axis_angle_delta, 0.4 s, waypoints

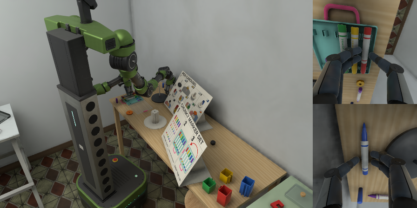R 682 -54 17, 0 0 -100, -99 12 0, 26, tips 0 -22 145, 12 21 147, -12 21 146. L 424 193 31, 1 4 -100, 26 97 4, 17, tips 0 18 145, 12 -16 146, -12 -16 146. Base. Camera -747 -1263 1169, 60 58 -56, 68 -73 -3

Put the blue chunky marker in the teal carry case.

right position: 0.0 0.0 -0.1; gripper: 1.6; thumb: 0.0 0.5 0.0; index: 0.0 -0.6 0.0; middle: 0.0 -0.5 0.1
left position: 4.6 0.6 3.4; rotation: -0.05 0.04 -1.00 6.9; gripper: 1.9; thumb: 0.0 0.1 0.0; index: 0.0 0.0 0.0; middle: 0.0 -0.1 0.0
base: 0.0 0.0 0.0
